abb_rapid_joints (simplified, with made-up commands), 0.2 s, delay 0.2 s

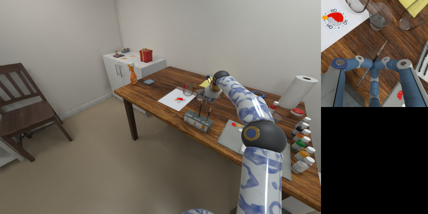R joints 2 48 38 49 -37 54 116, 774 167 138, 59 12 -80, 9 -99 -8, 1, tips 0 -13 134, 5 3 134, -6 3 135. Torso joints 292. Base. Camera 19 186 580, 72 32 -61, 40 -91 0
MoveAbsJ [2.0,47.5,37.6,49.5,-37.3,54.4,115.6], v10, fine, tool0;
g_MoveTo 1.0;
Set_thumb [0.0,-12.8,133.5];
Set_index [5.4,2.9,134.1];
Set_middle [-5.6,3.3,134.5];
Set_torso [292.2];
Set_base [0.0,0.0,0.0];

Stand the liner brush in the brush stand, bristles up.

MoveAbsJ [-8.2,38.3,28.9,66.5,-51.3,43.0,141.9], v400, fine, tool0;
g_MoveTo 0.0;
Set_thumb [0.0,-6.8,129.5];
Set_index [-2.6,-2.1,127.1];
Set_middle [3.3,-1.7,127.6];
